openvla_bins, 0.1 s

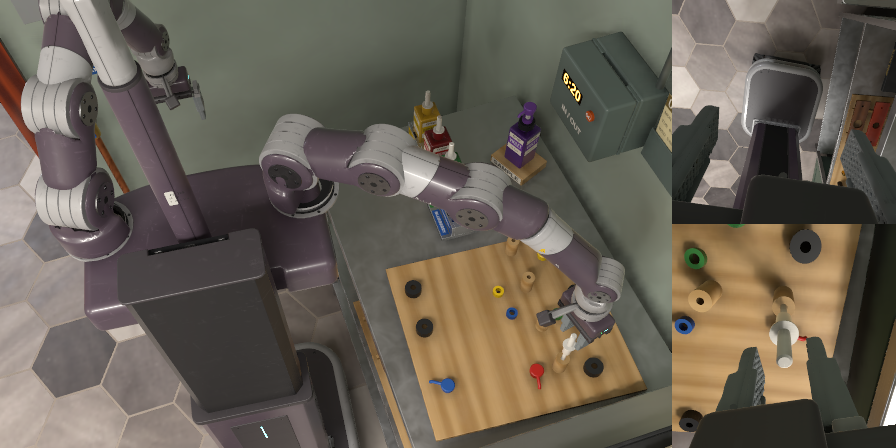R 468 215 1401, 7 54 84, 46 73 -51, 34. L -348 -238 1587, 8 54 84, 98 -20 4, 94. Base. Camera 1511, -8 -54 -84

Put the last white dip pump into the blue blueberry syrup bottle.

129 131 133 128 128 128 93 128 128 128 128 128 128 255 128 128 128
